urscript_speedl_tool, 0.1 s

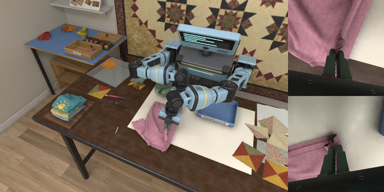R 219 855 836, 5 98 -21, 92 -13 -37, 5. L 117 834 642, -11 99 -7, 91 8 -40, 5. Base. Camera 900, -1 68 74, 100 1 0

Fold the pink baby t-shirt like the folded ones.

speedl(in_tool([0.002, -0.026, 0.010, -0.03, 0.02, 0.01]), a=5) # right
rq_move(239) # right
speedl(in_tool([0.001, -0.039, 0.037, 0.06, -0.07, 0.00]), a=5) # left
rq_move(241) # left
set_base([0.000, 0.000, 0.00])
